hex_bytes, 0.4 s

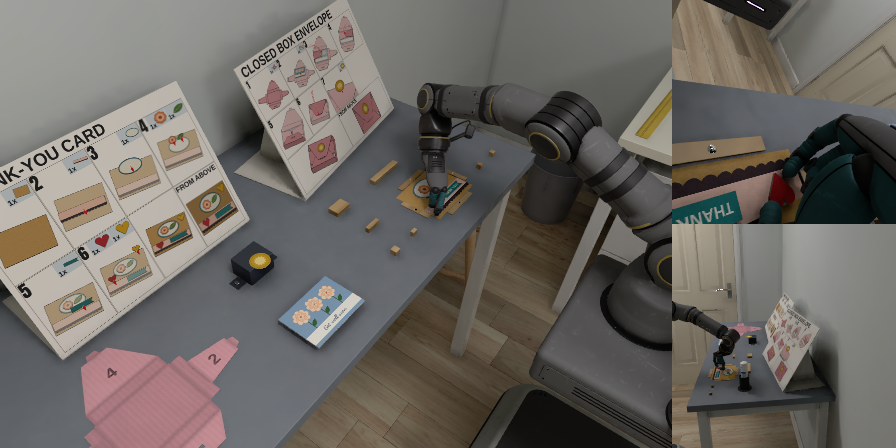R 206 764 861, 0 100 0, -7 0 -100, 14, tips 15 21 91, 15 57 91, 6 37 55. Base. Camera 765, 0 69 73, 100 0 0

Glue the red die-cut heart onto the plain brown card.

7FC8047C4800800800DB67FF8227FF8007E47FF800800858800800800
